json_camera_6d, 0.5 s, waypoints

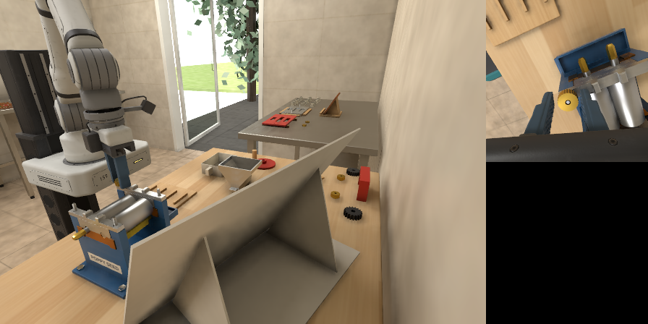R -266 37 553, 2 92 40, 73 26 -64, 32. Base. Camera 1245, -2 -92 -39
{"arm": {"position": [-0.266, 0.037, 0.553], "rotation": [0.688, -0.304, 0.659, 0.725, 0.263, -0.637], "gripper": 0.032}, "base": [0.000, 0.000, 0.000]}

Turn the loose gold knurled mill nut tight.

{"arm": {"position": [-0.266, 0.037, 0.553], "rotation": [0.592, -0.335, 0.733, 0.806, 0.221, -0.550], "gripper": 0.000}, "base": [0.000, 0.000, 0.000]}
